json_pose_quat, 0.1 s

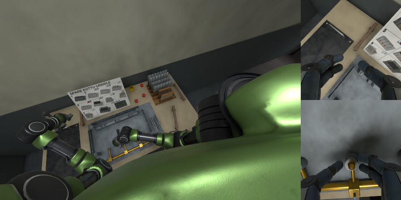R 257 144 40, -1 0 -100, 0 -100 0, 30, tips 0 -24 145, 12 23 146, -12 23 146. L 481 414 273, 32 30 -90, 57 -82 -7, 30, tips 0 24 146, 12 -23 147, -12 -23 147. Base. Camera 92 -24 920, 44 -19 -88, -39 -92 0
{"right": {"position": [0.257, 0.144, 0.040], "rotation": [0.002, -1.000, -0.001, 0.003], "gripper": 0.030, "thumb": [0.000, -0.024, 0.145], "index": [0.012, 0.023, 0.146], "middle": [-0.012, 0.023, 0.146]}, "left": {"position": [0.481, 0.414, 0.273], "rotation": [0.097, -0.931, -0.287, -0.203], "gripper": 0.030, "thumb": [0.000, 0.024, 0.146], "index": [0.012, -0.023, 0.147], "middle": [-0.012, -0.023, 0.147]}, "base": [0.000, 0.000, 0.000]}

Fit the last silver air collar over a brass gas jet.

{"right": {"position": [0.257, 0.145, 0.053], "gripper": 0.031, "index": [0.012, 0.024, 0.147], "middle": [-0.012, 0.024, 0.146]}, "left": {"thumb": [0.000, 0.024, 0.145], "index": [0.012, -0.023, 0.146], "middle": [-0.012, -0.023, 0.146]}}
